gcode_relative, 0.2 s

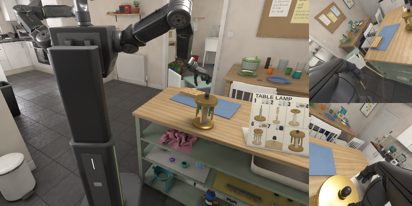R 131 -617 1114, 2 -17 -99, 10 -98 17, 50, tips 12 7 104, 20 70 106, 5 71 105, -9 34 53, -18 33 47. L 480 123 1332, -1 -2 -100, -46 89 -1, 37, tips 12 -14 105, 19 -64 105, 5 -64 105, -8 -34 55, -18 -33 50. Base. Camera -842 -379 1476, 89 4 -45, 4 -100 -1

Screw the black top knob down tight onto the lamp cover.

T1 G91 G1 X-0.1 Y5.8 Z6.5 A0.0 B0.0 C0.0 S50.8
T1 M100 (ring) 0.1 0.1 0.9
T2 G91 G1 X-0.1 Y0.4 Z0.0 A0.0 B0.0 C0.0 S37.2
